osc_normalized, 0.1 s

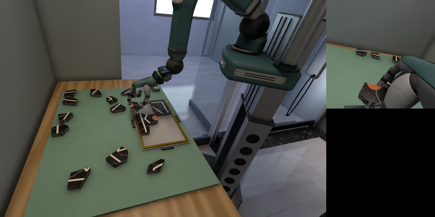R 480 270 100, 10 44 -89, 99 4 13, 24, tips 15 20 124, 15 72 126, 6 45 62. Base. Camera 261 866 515, 13 -82 -56, -97 -23 11

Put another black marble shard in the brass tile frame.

[-0.130, -0.040, -0.011, -0.017, -0.021, 0.040, 0.82, 0.000, 0.000, 0.000, 0.000, 0.000, 0.000, 0.000, 0.000, 0.000, 0.000, 0.000, 0.000]
